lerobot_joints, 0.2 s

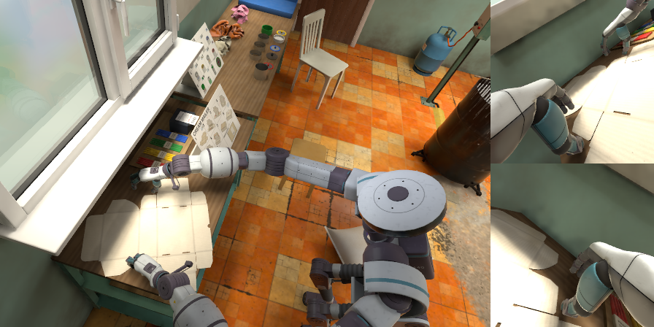R joints 107 21 -64 54 45 -42 24, 1112 -124 34, 30 5 -95, 93 20 30, 66, tips 21 16 154, 30 102 155, 6 103 154. L joints 123 51 -99 89 52 -29 45, 947 242 34, 29 -11 -95, -91 29 -31, 67, tips 21 -15 153, 30 -102 155, 6 -102 154. Torso joints 268. Base. Camera 610 645 1328, 4 -64 -77, -97 -22 13
{"right_j1.pos": 107.3, "right_j2.pos": 21.3, "right_j3.pos": -64.4, "right_j4.pos": 53.8, "right_j5.pos": 44.9, "right_j6.pos": -41.7, "right_j7.pos": 23.8, "right_grip.pos": 55, "right_thumb_x.pos": 20.6, "right_thumb_y.pos": 16.2, "right_thumb_z.pos": 153.5, "right_index_x.pos": 29.7, "right_index_y.pos": 102.1, "right_index_z.pos": 154.9, "right_middle_x.pos": 6.0, "right_middle_y.pos": 102.6, "right_middle_z.pos": 154.5, "left_j1.pos": 122.6, "left_j2.pos": 51.0, "left_j3.pos": -99.4, "left_j4.pos": 89.3, "left_j5.pos": 52.0, "left_j6.pos": -29.0, "left_j7.pos": 45.0, "left_grip.pos": 56, "left_thumb_x.pos": 21.0, "left_thumb_y.pos": -14.9, "left_thumb_z.pos": 153.0, "left_index_x.pos": 29.7, "left_index_y.pos": -102.5, "left_index_z.pos": 154.9, "left_middle_x.pos": 5.9, "left_middle_y.pos": -102.4, "left_middle_z.pos": 154.5, "t1.pos": 268.3, "forward.pos": 0.0, "left.pos": 0.0, "turn_left.pos": 0.0}

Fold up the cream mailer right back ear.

{"right_j1.pos": 106.8, "right_j2.pos": 21.4, "right_j3.pos": -64.4, "right_j4.pos": 54.1, "right_j5.pos": 43.9, "right_j6.pos": -41.1, "right_j7.pos": 24.6, "right_grip.pos": 60, "right_thumb_x.pos": 22.6, "right_thumb_y.pos": 10.2, "right_thumb_z.pos": 153.5, "right_index_x.pos": 29.7, "right_index_y.pos": 102.2, "right_index_z.pos": 154.9, "right_middle_x.pos": 5.9, "right_middle_y.pos": 102.1, "right_middle_z.pos": 154.4, "left_j1.pos": 121.8, "left_j2.pos": 50.8, "left_j3.pos": -99.0, "left_j4.pos": 89.2, "left_j5.pos": 50.5, "left_j6.pos": -28.8, "left_j7.pos": 46.1, "left_grip.pos": 58, "left_thumb_x.pos": 21.7, "left_thumb_y.pos": -13.3, "left_thumb_z.pos": 153.2, "left_index_x.pos": 29.7, "left_index_y.pos": -102.8, "left_index_z.pos": 154.9, "left_middle_x.pos": 6.0, "left_middle_y.pos": -102.7, "left_middle_z.pos": 154.5, "t1.pos": 267.8, "forward.pos": 0.1, "left.pos": -0.1, "turn_left.pos": 0.0}
